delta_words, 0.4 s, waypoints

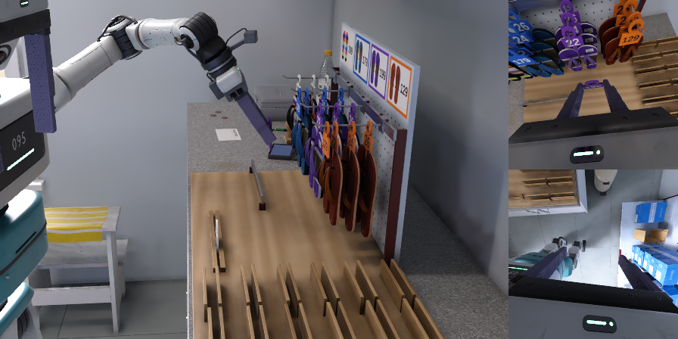R -263 228 673, 0 100 0, -10 0 -99, 128. L 33 410 1280, 55 83 4, 8 0 -100, 49. Base. Camera 1572, 0 36 93, 100 -1 0

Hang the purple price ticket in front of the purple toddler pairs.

R right 0 L right 44 up 34 away 37 ccw 1 close 4
